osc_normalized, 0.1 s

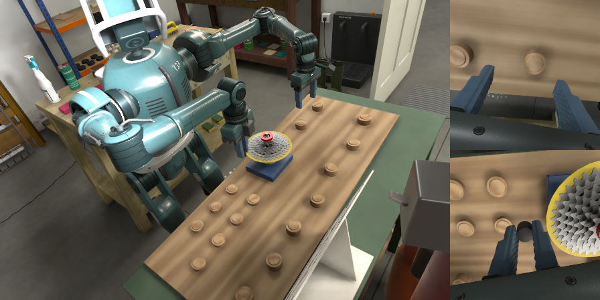R 385 10 159, 1 1 -100, -16 99 1, 18. L 399 373 129, 1 0 -100, -14 -99 -1, 71. Base. Camera 868 -501 774, -56 51 -65, 76 62 -17

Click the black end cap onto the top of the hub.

[0.018, 0.144, 0.044, -0.001, 0.018, 0.013, 0.83, 0.000, 0.000, 0.000, 0.000, 0.000, 0.000, -0.30, 0.000, 0.000, 0.000]
